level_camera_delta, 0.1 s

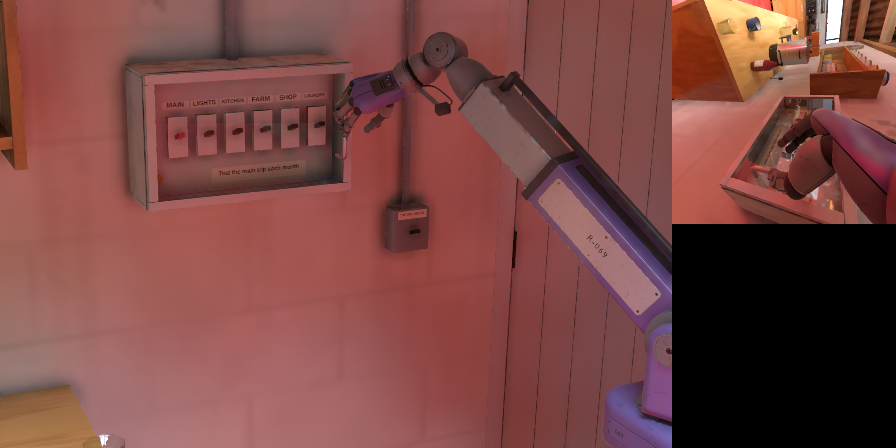R 45 434 2085, -29 72 63, -91 0 -42, 33, tips 15 24 122, 21 72 123, 4 72 123, -12 72 120, -28 74 108. Camera 1864, 0 29 96, 100 -1 0

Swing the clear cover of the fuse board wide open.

R492516519500500500495t500503500i500496500m500496500r500496500l500495500
